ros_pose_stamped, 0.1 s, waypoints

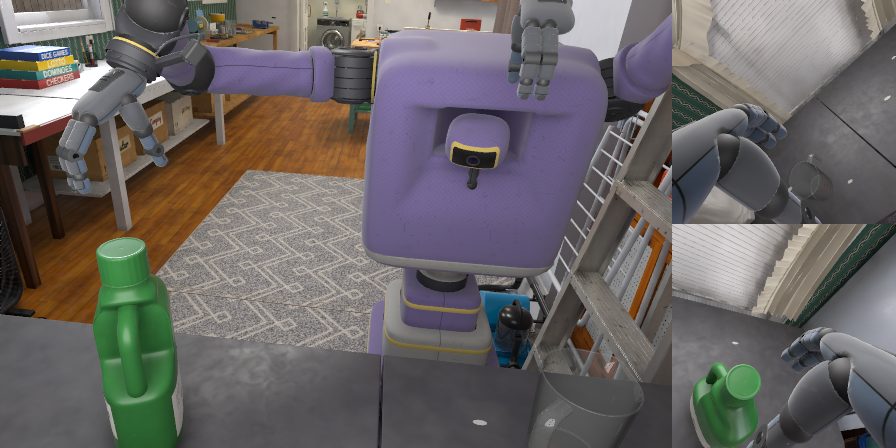R 547 -496 373, 1 10 -99, 81 -59 -6, 83, tips 17 -11 104, 26 92 107, 7 92 107. L 414 -9 484, 0 0 -100, -100 0 0, 83, tips 17 11 104, 26 -92 107, 7 -92 107. Camera 1070 -185 579, -89 -8 -44, -11 99 4
right_pose: {position: {x: 0.5472, y: -0.4963, z: 0.3730}, orientation: {x: -0.891, y: -0.451, z: -0.026, w: 0.045}}
right_gripper: {position: 0.0826}
right_thumb: {thumb_x: 0.0167, thumb_y: -0.0109, thumb_z: 0.1042}
right_index: {index_x: 0.0263, index_y: 0.0918, index_z: 0.1066}
right_middle: {middle_x: 0.0072, middle_y: 0.0918, middle_z: 0.1066}
left_pose: {position: {x: 0.4138, y: -0.0094, z: 0.4841}, orientation: {x: -0.707, y: 0.707, z: 0.001, w: 0.000}}
left_gripper: {position: 0.0826}
left_thumb: {thumb_x: 0.0168, thumb_y: 0.0108, thumb_z: 0.1042}
left_index: {index_x: 0.0263, index_y: -0.0918, index_z: 0.1066}
left_middle: {middle_x: 0.0072, middle_y: -0.0918, middle_z: 0.1066}

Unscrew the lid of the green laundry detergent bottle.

right_pose: {position: {x: 0.5634, y: -0.4902, z: 0.3834}, orientation: {x: -0.903, y: -0.430, z: -0.008, w: 0.011}}
left_pose: {position: {x: 0.4138, y: -0.0095, z: 0.4836}, orientation: {x: -0.707, y: 0.707, z: 0.001, w: 0.000}}
